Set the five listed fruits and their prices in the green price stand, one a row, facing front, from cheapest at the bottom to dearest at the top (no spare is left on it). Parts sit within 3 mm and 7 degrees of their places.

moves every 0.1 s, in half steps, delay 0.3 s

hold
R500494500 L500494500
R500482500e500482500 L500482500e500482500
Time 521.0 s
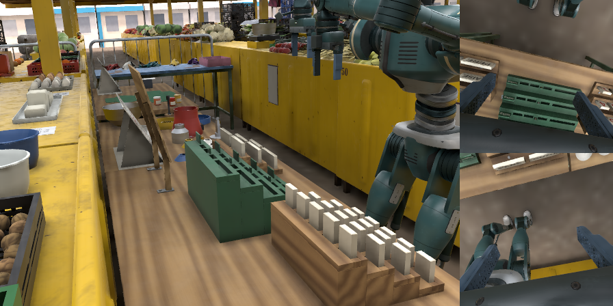C517 R565536654500600500469500595110e607480717 L572547583500600501530501405110e596503512

R500470500e500466500 L500470500e500468500
R500468500e499464501 L500468500e500464500
R500478500e499476501 L500478500e500476500
R500492500
hold
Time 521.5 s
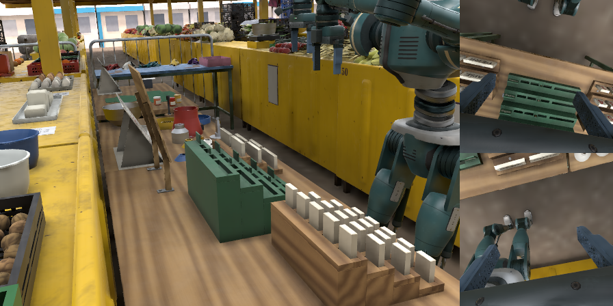C517 R565531654500600500469500595110e607475716 L572541583500600501530501405110e596497512

hold
R500498500
hold
B502501500
B510504500
B523508500
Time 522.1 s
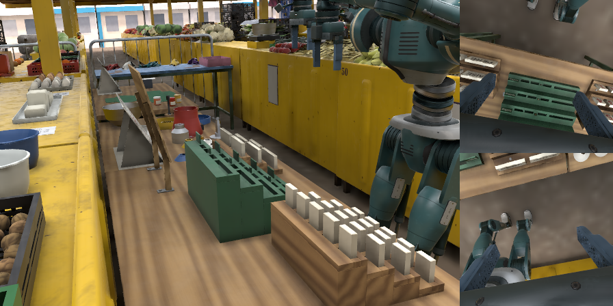C517 R565530654500600500469500595110e607474717 L572540583500600501530501405110e596496512

B536512500
B546516500
B553519500
B556520500
B556520500
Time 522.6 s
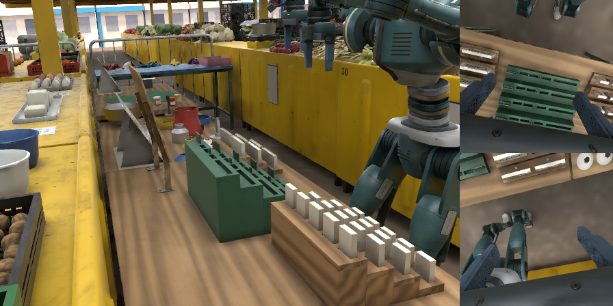C517 R553530645500600499469500595110e595474707 L560540574500600500530501405110e584496503

B553519500
B546517499
B537513499
B525509500
B512504500
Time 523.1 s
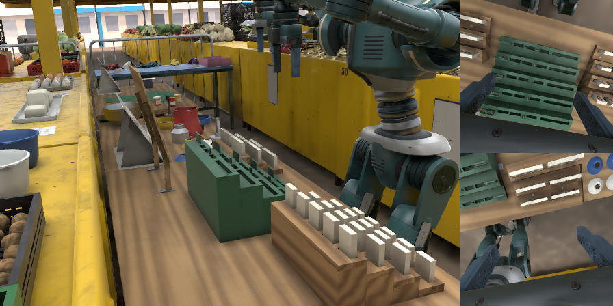C517 R528530625500600500469500595110e570474688 L535540555500600501530501405110e559496484

hold
hold
hold
hold
hold
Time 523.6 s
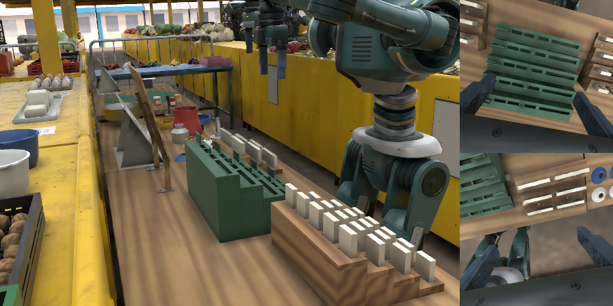C517 R523530622500600500469500595110e564474684 L530540551500600501530501405110e553496480

hold
hold
hold
R499500501500502500500
R497502506499506501500
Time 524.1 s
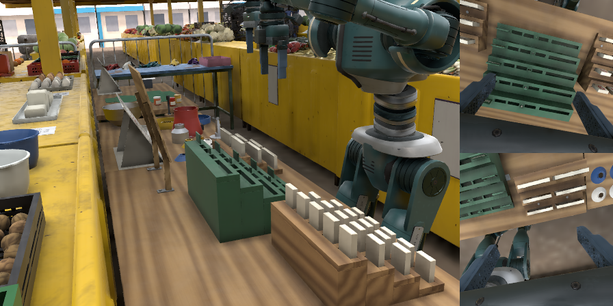C517 R522530622500600500469500595110e564474684 L529540551500600501530501405110e553496480

R493504510497512500500
R492506515494518500500
R488508519493522502500e513518515
R488512522493528502500
R487516523492532500500
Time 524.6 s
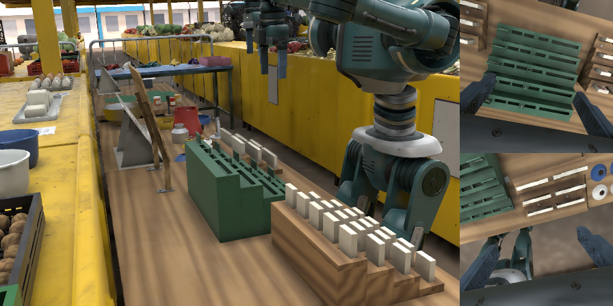C517 R521530624499600497478503597110e565476686 L529540551500600501530501405110e553496480

R486520525490536499500
R483524525490538499500
R484528523490540496500
R484534521488542495500e511540521
R484538518487542494500e505550521
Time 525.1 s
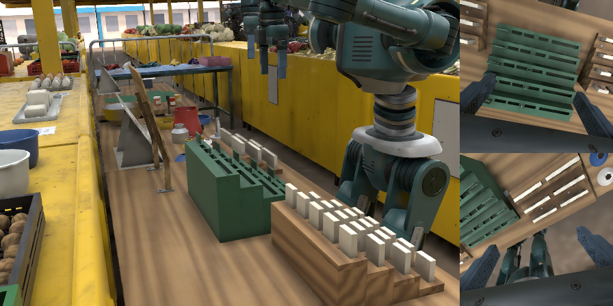C517 R517535630497599489509511599110e569485692 L529540551500600501530501405110e553496480

R484544512488542492500e498556520
R485548505488542489500e494556516
R487550496488540489500e489556512
R487552491490538488500e486554509
R488552484492536488500e476554502
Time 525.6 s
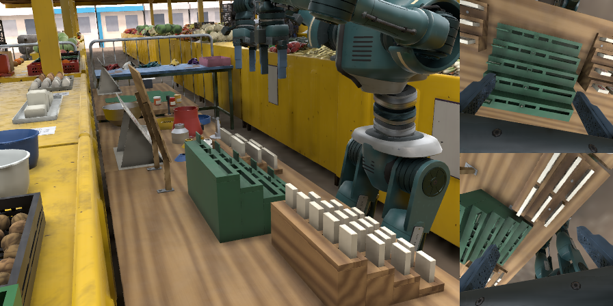C517 R513547634498597478548520585110e569498697 L529540551500600501530501405110e553496480

R489552476494532486500e470554500
R489552471495530487500e467542494
R491550468498528487500e463534493
R493546466501524487500
R491542465502522489500
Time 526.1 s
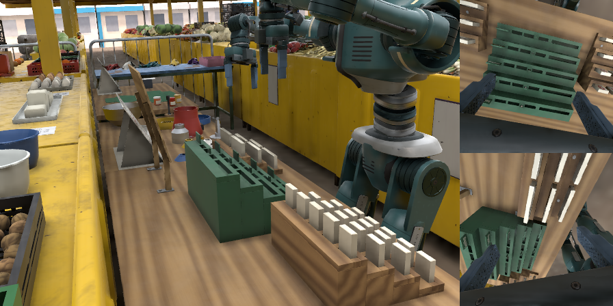C517 R510560630501596471574519565110e564510698 L529540551500600501530501405110e553496480

R494542465504522490500e461522483 Le501500501
R496536469505520491500e463510485
R494532471508518494500e460506482
R495532473508514494500e461504481
R495526479508514497500e468498484
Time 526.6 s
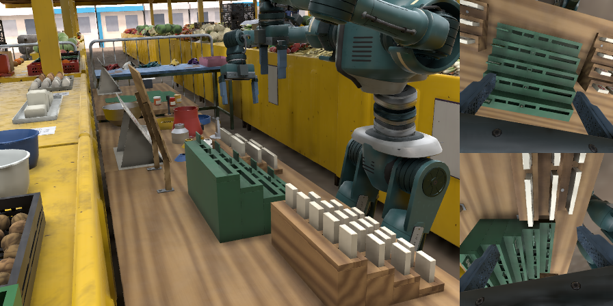C517 R507573620506596472589508545110e552520693 L529540551500600501530501405110e553496480

R496522483510512498500e474498487
R498518487508510500500e477498487
R497514492507508498500e481496488
R495510493506506500500e485496492
R497508494504504501500e488498492
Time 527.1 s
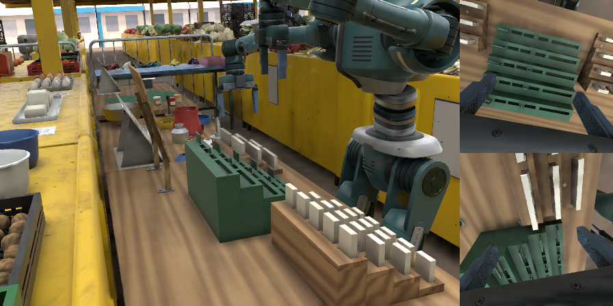C517 R506580614506598480594501534110e543520689 L529540551500600501530501405110e553496480

R498506496503504500500e493498496
hold
hold
R500502500500500500460 L505508488500494500460
R500504500500500500460 L512516475501488499460
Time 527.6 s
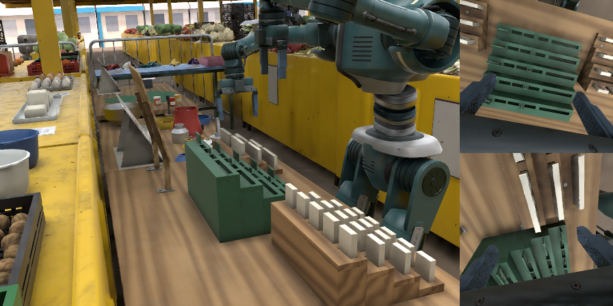C517 R505582613505598483595500530110e540519687 L529540551500600501530501405110e553496480

R500508500500500500460 L521528454503480500460
R500512500500500500460 L528538434504472498460
R500516500501500501460 L533546422503466497460
R500518500501498501460 L536548419503464497460
R501524501500498500460 L536548419503464497460
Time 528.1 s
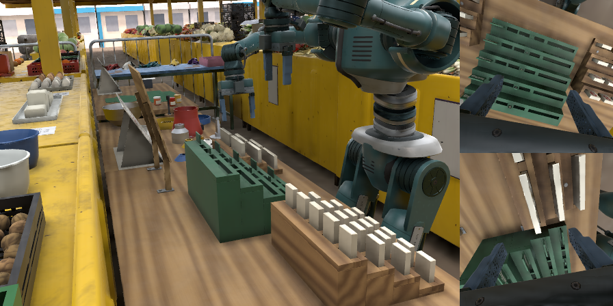C517 R505583613505598483595500530080e540519687 L534546541500600503544502410081e559500469

R501528501500500500464 L535548421504464498462
R501530501 L536550419504464498500
R501528499 L536548419504464496500e591526439
R500524500 L536548419504464496500
R499522501 L536548419503464497500
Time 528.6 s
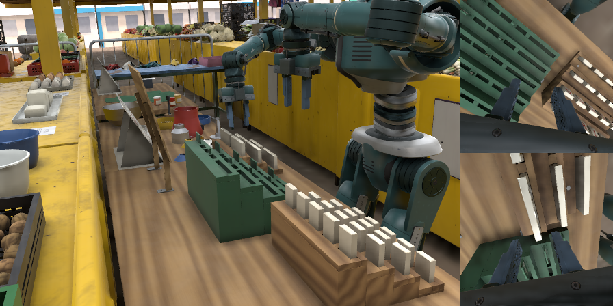C517 R505590613505599484595500530035e540521686 L543559519500600507572504431036e578509449

R500518500 L536548419503464497500
R500512500 L536548419503464497500
R500508500 L536548419503464497500
R500506500 L536548419503464497500
L535550418501464499500
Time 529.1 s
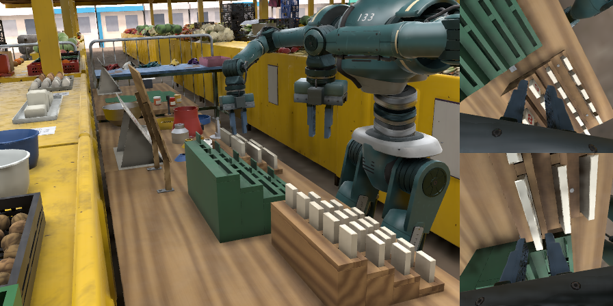C517 R505596613505599484595500530026e539523685 L553573496500599511592504460025e606516438

L533548419501464499500
L535548418504462498500
L536550419504464498500
L536550419503464497500
L533548419503464497500
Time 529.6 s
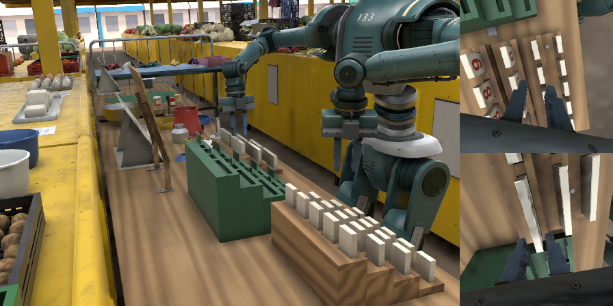C517 R505597613505599484595500530026e539523685 L562586474498599514600503494025e632519437

L531548425503466497500
L530550432501468499500
L521542454500480500500
L510528474500492500500
L504514490
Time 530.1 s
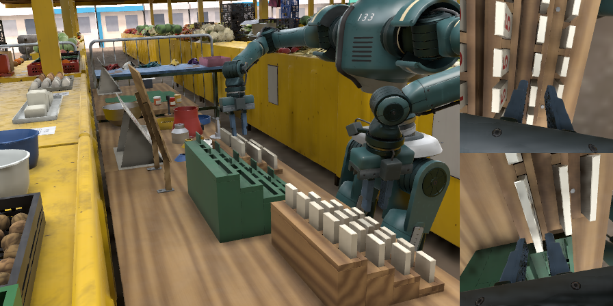C517 R505596613505599484595500530026e539523685 L570599454496599516597500524025e642518440

hold
hold
hold
R501526501
R501550501499500499494
R500550500
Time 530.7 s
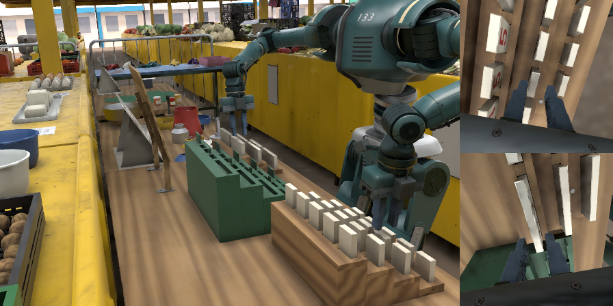C517 R505596613505599484595500530026e539523685 L573604449495599516595500530025e644518440

R499536501e491504492
R500520500
hold
hold
R501500501500500500480
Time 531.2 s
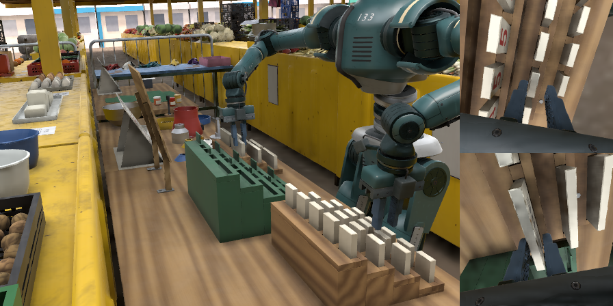C517 R505607614506598483595500530020e537525683 L572604449495599516595500530025e644518440

hold
R500500500
hold
R500496500
R500484500
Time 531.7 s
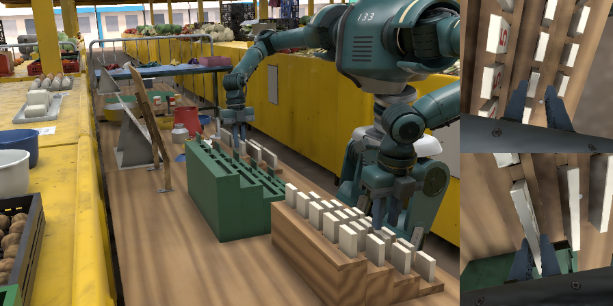C517 R505607613505598483595500530012e537525684 L572604449495599516595500530025e644518440

R501470499
R508454485
R516446468
R530462441
R540484415
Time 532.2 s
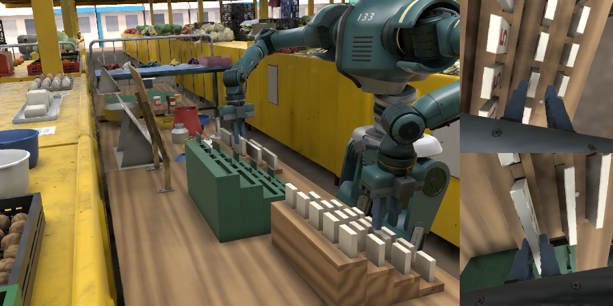C517 R506602613505598483595500530011e538524684 L572604449495599516595500530025e644518440

R547502404
R549512402e437516426
R548516403
R548516403
R550516404
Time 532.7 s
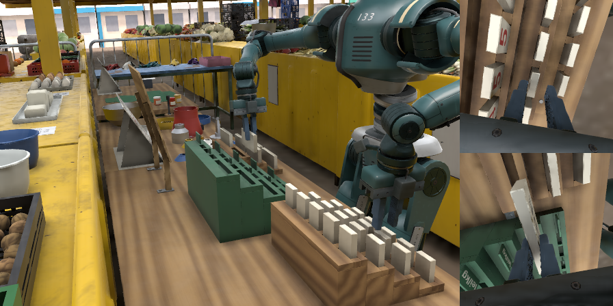C517 R517597590505599484595500530011e525526671 L572604449495599516595500530025e644518440

R548516403
R548516403
R547516404e475524391
R548518403
R547516402
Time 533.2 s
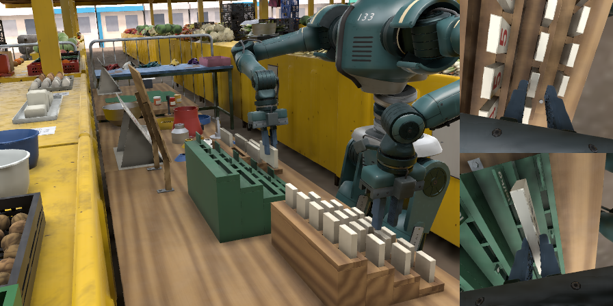C517 R530602563505599484595500530011e513535645 L572604449495599516595500530025e644518440

R548516403
R547518404
R544520407
R539522419
R527522444
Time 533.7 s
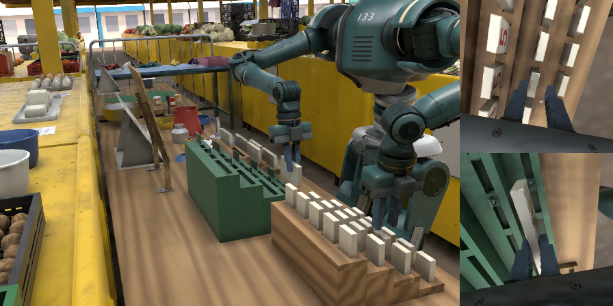C517 R542606539505599484595500530011e511540620 L572604449495599516595500530025e643518440

R514520470
R505510488
hold
R500500500
hold
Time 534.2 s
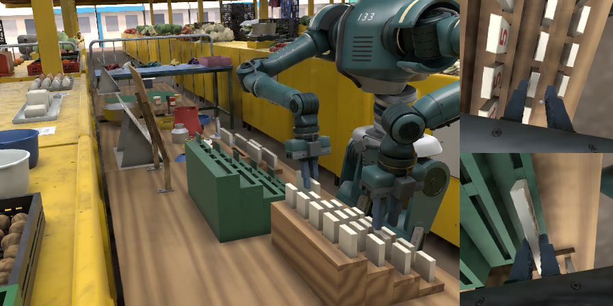C517 R550612523505598483595500530011e517546600 L572604449495599516595500530025e643518440

R500502500
R500506500
R500508500
R499510499
R499512499
R499512499
R499510499
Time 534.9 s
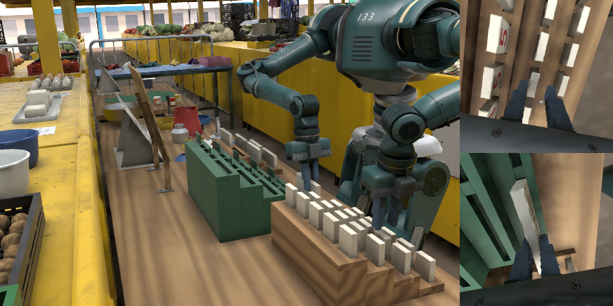C517 R550613522505598483595500530011e518547600 L572604449495599516595500530025e643518440

R499510499
R499510499
R500510500
R500512500
R500512500
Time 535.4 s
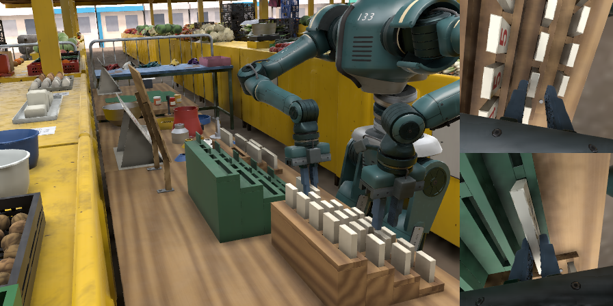C517 R550616522505598483595500530011e518549600 L572604449495599516595500530025e644518440

R500510500
R500510500
R500510500
R500508500
hold
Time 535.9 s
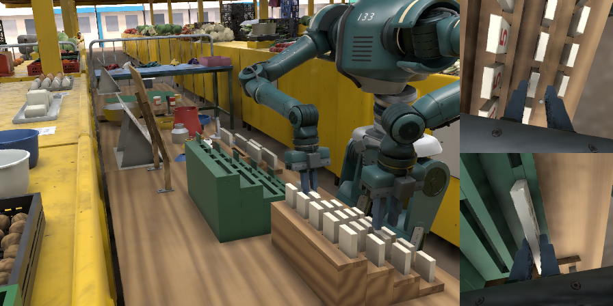C517 R549619522505598483595500530011e519550600 L572604449495599516595500530025e644518440

hold
L494510500501500501500
L490522502
L493534502501500501500
L497540500501500501494
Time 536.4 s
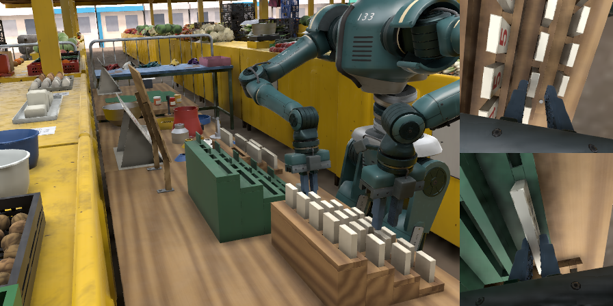C517 R549621522505598483595500530011e519551600 L572604449494599516595500530025e643518440

L500534500
L500524500
L500514500
hold
hold
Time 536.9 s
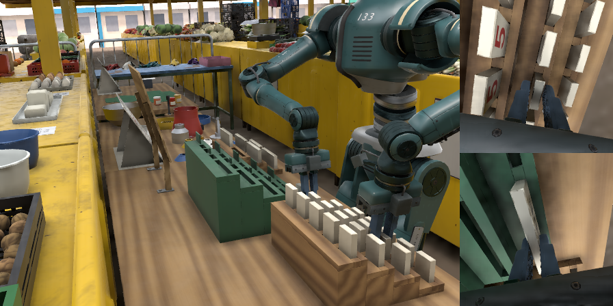C517 R549621522505598483595500530011e519551600 L571613450494598518595501530019e638520439

R500502500500500500514 L500498500500500500481
hold
hold
R500500500
R500498500 L500498500
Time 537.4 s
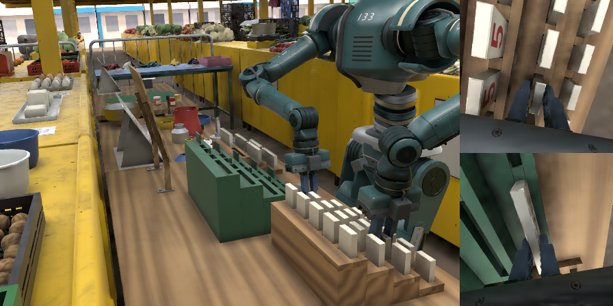C517 R549621522505598483595500530015e519551600 L571614450494598518595501530013e638520439

R500486500 L500486500
R500470500 L500470500
R499446501 L499442501
R496428507 L497420506
R491428527 L491420524
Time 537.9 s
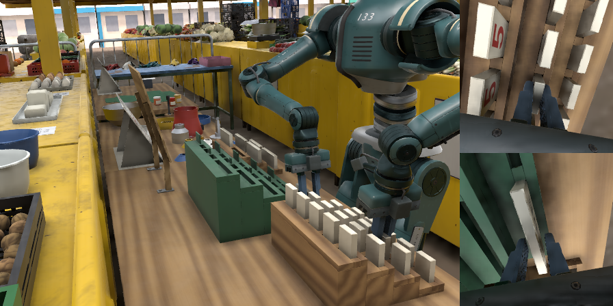C517 R549619522505598483595500530025e519549600 L571612450493598518595501530011e640519439

R485440552 L485436549
R477460576 L475460575
R470478592 L467480595
R469494599e485478603 L466496605500500500500
R469500599 L469504605e428512483
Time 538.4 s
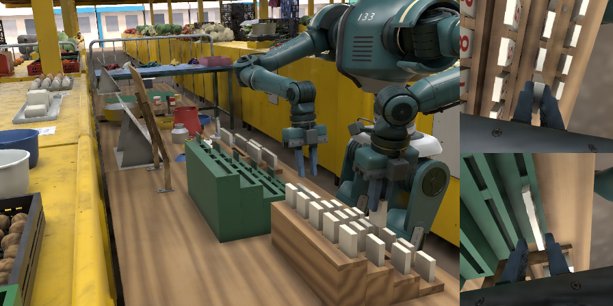C517 R547602530505598483595500530025e512540611 L569594457493598517595501530011e643517440

R469502599 L469506605500500500500e414512487
R469502599 L466504605e401514493
R469502599 L466506605e397516498
R469502599 L468506603e389518509
R469502599 L468506603e385522519
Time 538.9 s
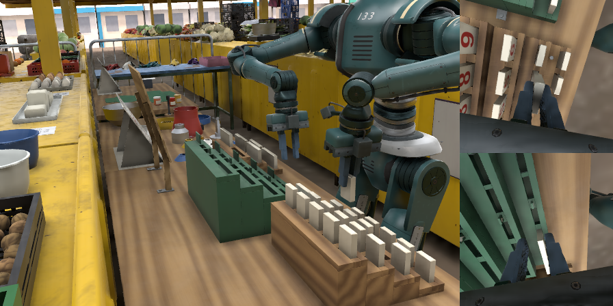C517 R538600557505598483595500530025e512535640 L560593486494598517595501530011e621521437

R469502599 L468504603e382520531
R468502598 L468504603
R468502598 L468504603
R469502596 L468506603
R468502598 L468510603
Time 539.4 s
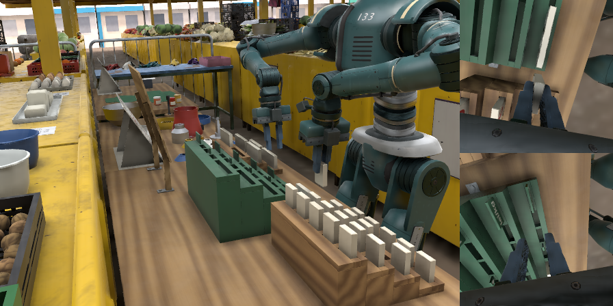C517 R529601585505598483595500530025e524529670 L551595514495598517595500530011e589527443

R469502599 L469518602e410524580
R469502599 L472530593
R468502598 L480550566
R468502598 L489564539
R468502598 L495556514
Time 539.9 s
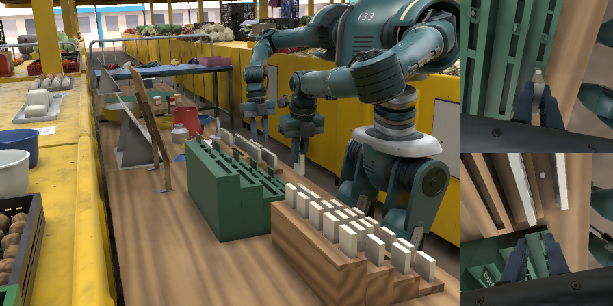C517 R522601609505598483595500530025e541524687 L543597540495598517595500530011e567533459

R468504598503500500500 L500538503
R470508592 L501520499
R474514582
R481518556
R490518529
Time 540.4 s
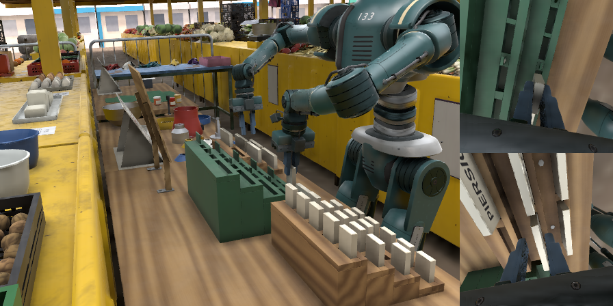C517 R513602637506598483595500530025e558519696 L540611550495598517595500530011e561541469

R496512510
hold
hold
hold
L500504500
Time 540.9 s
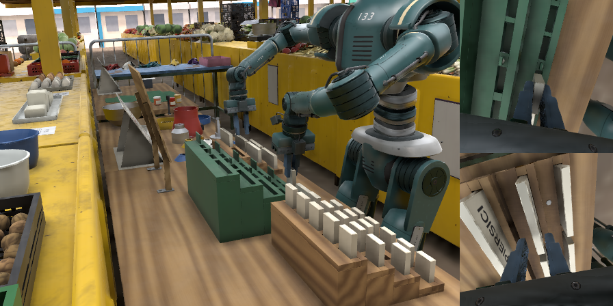C517 R508605650506598484595499530025e561518697 L540612550495598517595500530011e561542469

L501508501
L503510500
L503510500
L503512500
L503512503
L503510503
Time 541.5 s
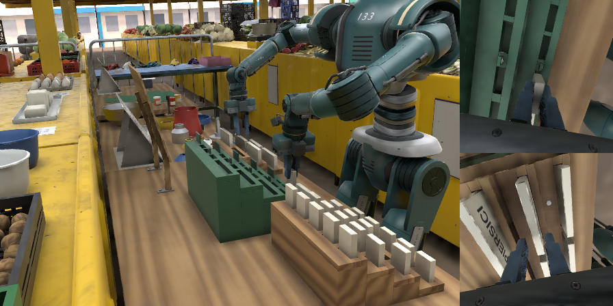C517 R509605650506599484595499530025e561518697 L541613550495598517595500530011e562543470

L501510501
L500512500
L500512500
L500510500
L500510500
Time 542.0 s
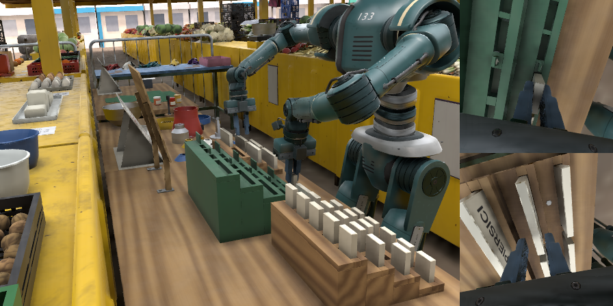C517 R509605650506599484595500530025e561518697 L541616551495598517595500530011e562544470

L500512500
L500512500
L500508500
L500504500
hold
